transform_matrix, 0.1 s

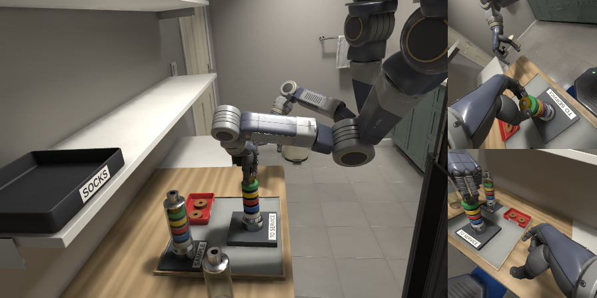R 378 -266 179, -8 42 -91, 98 20 0, 45, tips 15 6 125, 15 87 125, 6 44 74, -10 40 66, -21 39 59. L 428 -24 203, 1 0 -100, 17 99 0, 27, tips 17 -25 124, 24 -67 126, 7 -68 126, -10 -43 56, -22 -42 51. Base. Camera 346 735 632, 18 -90 -40, -98 -15 -10
right matrix: -0.182 0.980 -0.081 0.378 0.887 0.199 0.416 -0.266 0.424 0.004 -0.906 0.179; gripper: 0.045; thumb: 0.015 0.006 0.125; index: 0.015 0.087 0.125; middle: 0.006 0.044 0.074; ring: -0.010 0.040 0.066; little: -0.021 0.039 0.059
left matrix: -0.986 0.166 0.005 0.428 0.166 0.986 -0.003 -0.024 -0.006 -0.003 -1.000 0.203; gripper: 0.027; thumb: 0.017 -0.025 0.124; index: 0.024 -0.067 0.126; middle: 0.007 -0.068 0.126; ring: -0.010 -0.043 0.056; little: -0.022 -0.042 0.051
base: 0.000 0.000 0.000

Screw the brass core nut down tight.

right matrix: -0.182 0.980 -0.081 0.378 0.887 0.199 0.416 -0.265 0.424 0.003 -0.906 0.179; gripper: 0.044; thumb: 0.016 0.005 0.124
left matrix: -0.987 0.158 -0.001 0.429 0.158 0.987 -0.006 -0.024 0.000 -0.006 -1.000 0.203; gripper: 0.034; thumb: 0.016 -0.021 0.124; index: 0.024 -0.072 0.125; middle: 0.007 -0.073 0.125; ring: -0.010 -0.043 0.057; little: -0.021 -0.041 0.051
